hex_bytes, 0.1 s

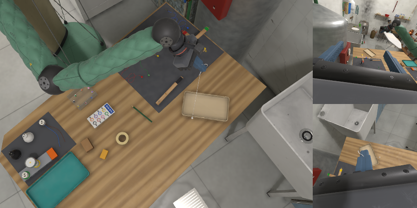R 151 863 405, 63 74 -22, -33 0 -94, 0. L -49 723 1110, 58 11 -81, -81 3 -58, 110. Camera 1305, -1 95 30, 100 1 0

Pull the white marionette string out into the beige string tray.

800800800800800800FFF800800800800800800000
